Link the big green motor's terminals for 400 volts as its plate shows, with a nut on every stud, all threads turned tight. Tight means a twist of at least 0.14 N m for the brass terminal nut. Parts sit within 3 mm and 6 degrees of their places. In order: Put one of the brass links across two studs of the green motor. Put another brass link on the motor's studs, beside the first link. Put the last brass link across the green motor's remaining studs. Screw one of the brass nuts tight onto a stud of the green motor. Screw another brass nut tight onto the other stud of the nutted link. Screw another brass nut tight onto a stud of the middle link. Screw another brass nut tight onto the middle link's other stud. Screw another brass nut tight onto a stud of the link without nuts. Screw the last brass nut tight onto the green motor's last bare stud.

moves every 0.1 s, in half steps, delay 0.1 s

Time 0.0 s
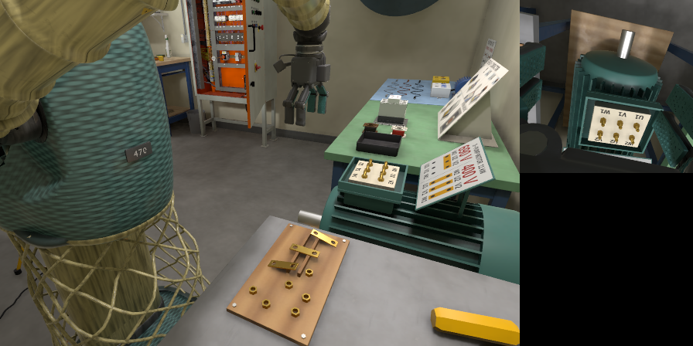C526 R522552438500600501556500583112e483476325

hold
B500500495
B501500481
B502500464
B502500449
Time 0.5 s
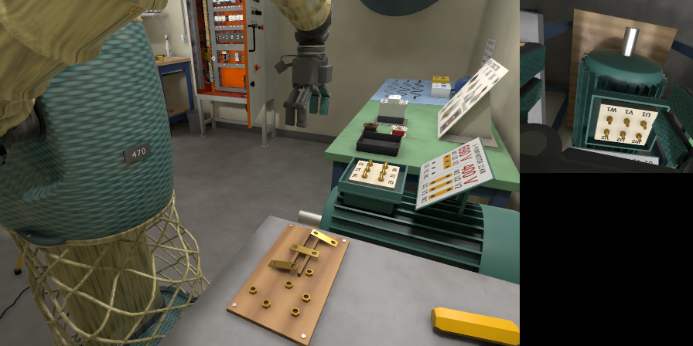C526 R523552430500600500561500579112e478476320

R498500496 B502500440
R498500498 B502500437
B502500441
B502500450
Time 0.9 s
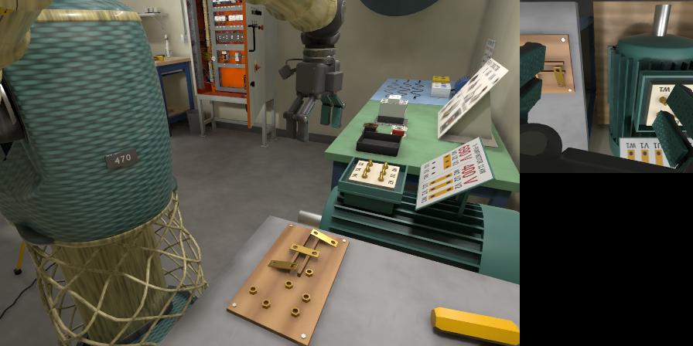C526 R522552404500600501574500567112e457477304

B502500463
B501500480
R502500504 B498500493
B492500495
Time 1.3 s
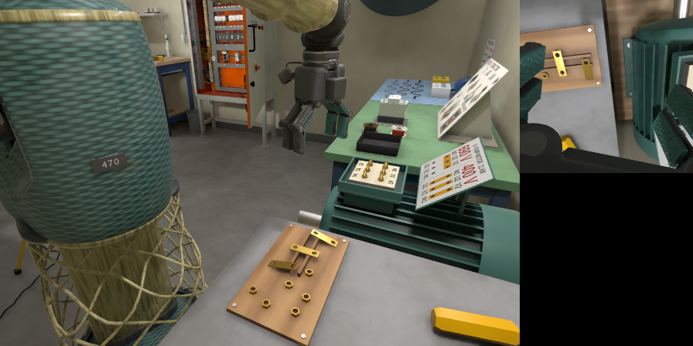C526 R521552394500600501579499561112e448477299

B484500490
B477500483
B470501478
B462501472
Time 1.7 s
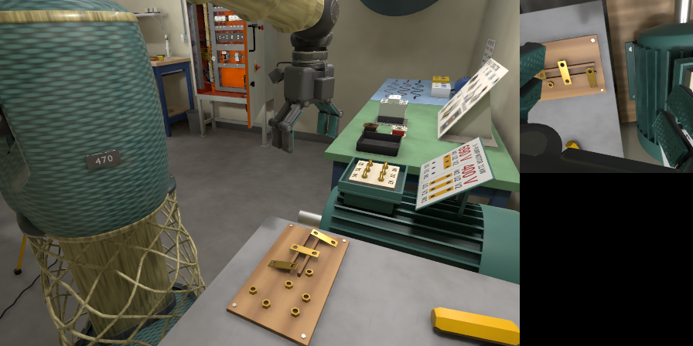C526 R513552396500600501582500557112e436477305

B456501469
R498498502 B449502464
B445502460
B440502457
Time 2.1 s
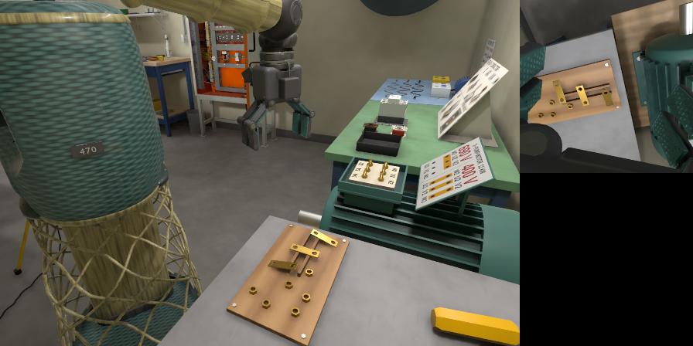C526 R499552399500600501587500549112e418477314

B436503454
B433503452
B431503452
R500500500 B430503450
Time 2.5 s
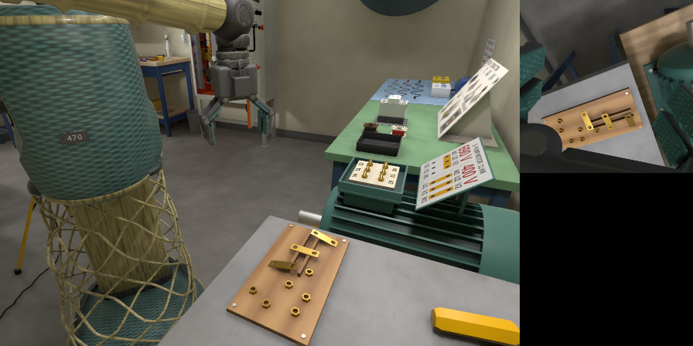C526 R476552409500600501594500534112e378477341

B430503449
B430503450
B433503452
B435503453
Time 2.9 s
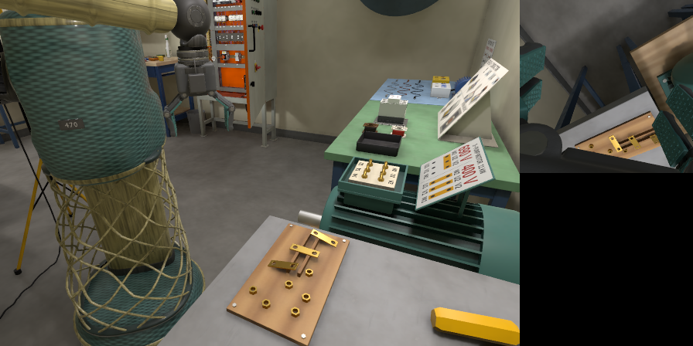C526 R455552422500600501598500519112e348477369

B438503456
B443503460
B448502463
B454502468
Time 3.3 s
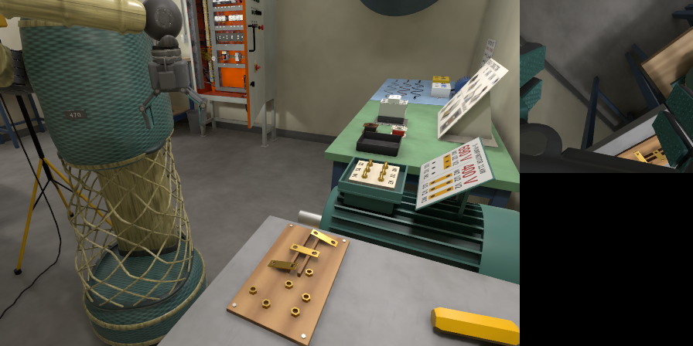C526 R440552435501600500600499506112e327477396

B459502471
R502500500 B466501477
B474501483
R504502498 B481501487
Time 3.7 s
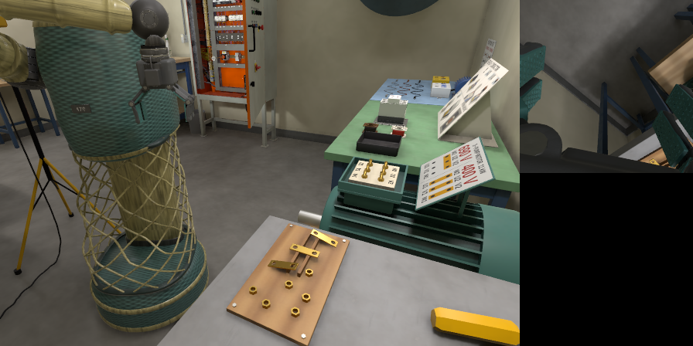C526 R432552444500600500600500499112e317477414

B489501492
R500500500 B496501498
B501501504
B503501512
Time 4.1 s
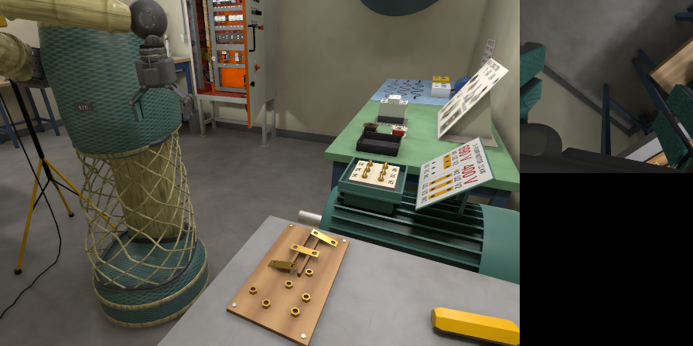C526 R431552446500600500600500498112e315476417

B504501521
B505501529
R502500502 B506501537
B508501545
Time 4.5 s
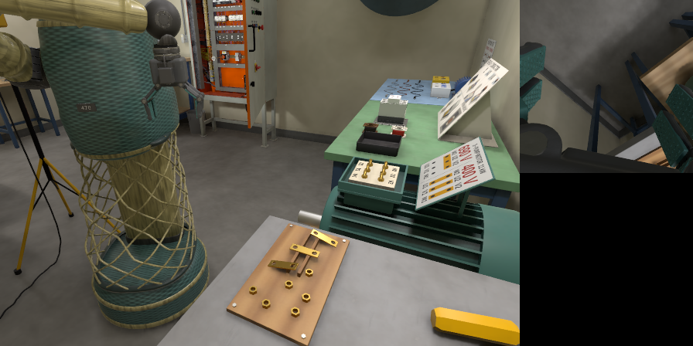C526 R441552452500600501600500508112e329477412

B509501553
R502500500 B509501559
B510501565
R502500502 B511501569
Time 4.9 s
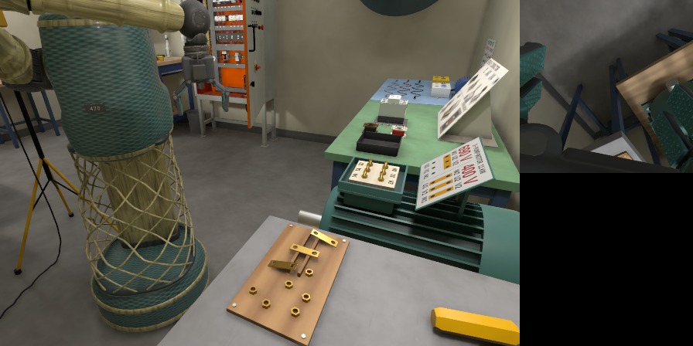C526 R458552467500600501597500526112e355476407

B511501573
B512502577
B512502579
B512502578
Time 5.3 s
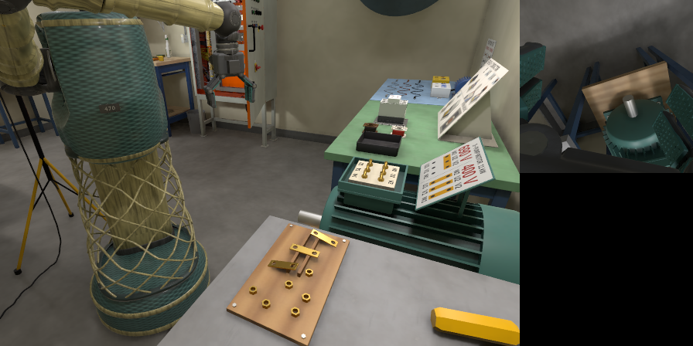C526 R476552490500600501588500548112e390476407

B512502578
B512502578
B511502575
B511502574
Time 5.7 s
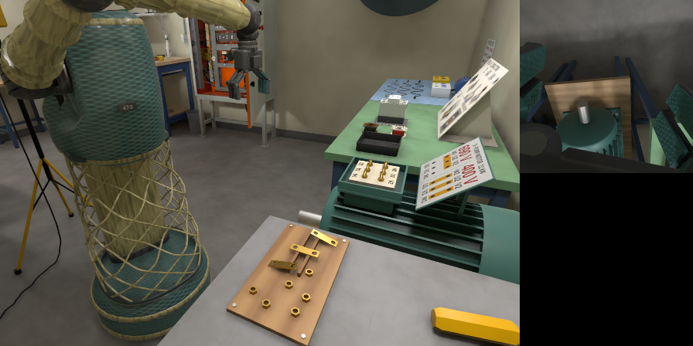C526 R488552517500600501574500568112e424476416

B510502570
B509502565
B509502559
B508502553
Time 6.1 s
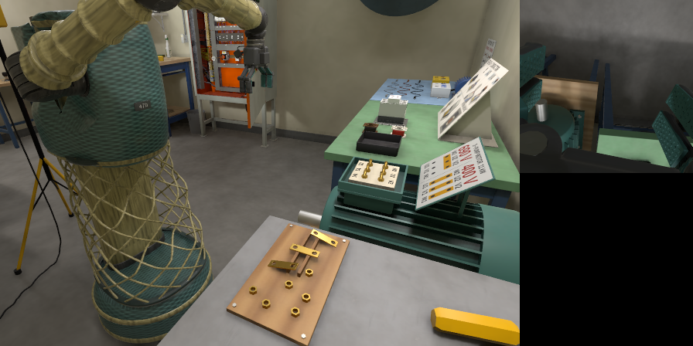C526 R492552541500600500558500581112e450476429

B506502546
R498500498 B505502539
B504501532
B503501523
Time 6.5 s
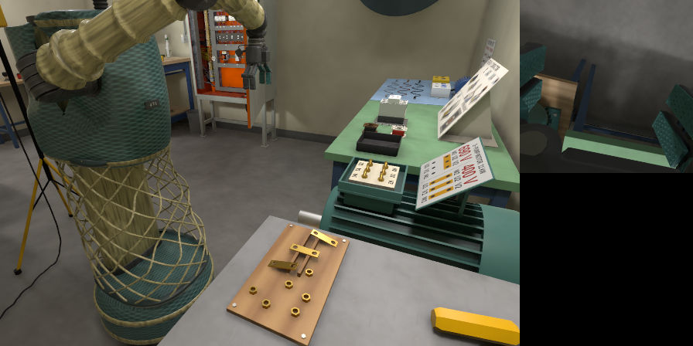C526 R492552555500600500548500588112e464476439

B502501515
R500498498
hold
hold
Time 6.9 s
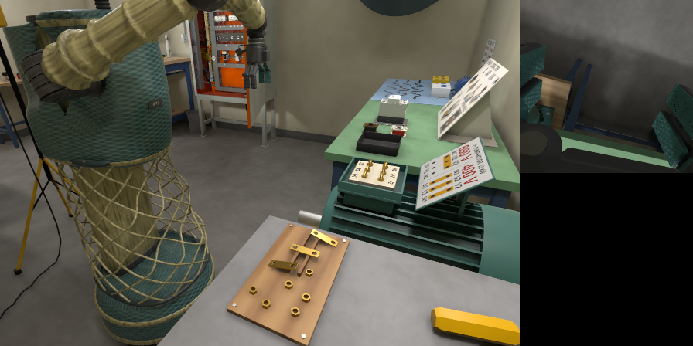C526 R492552557500600500546500589112e466476441

hold
hold
hold
hold
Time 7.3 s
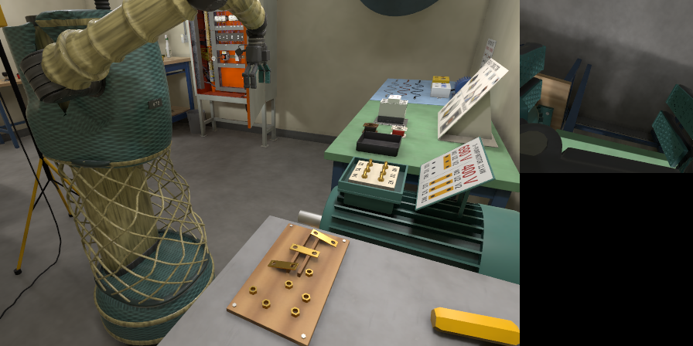C526 R492552558500600501546500589112e467477441

R500500496 B500500500
R498500474500502500500
R495498448
R494496420500504500500
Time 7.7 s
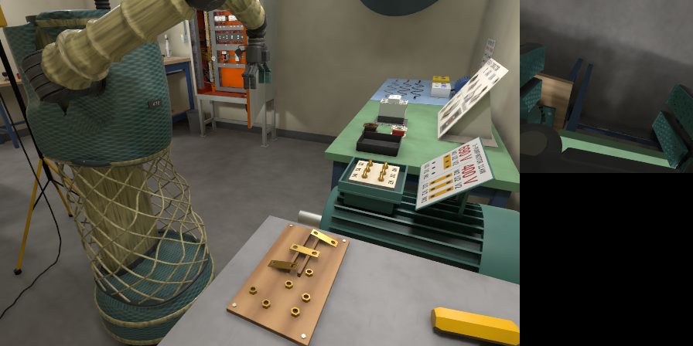C526 R492552552500600501547500588112e465476436

R494496402500504500500
R494496396500504500500
R492494394500504500500
R492494394498504502500
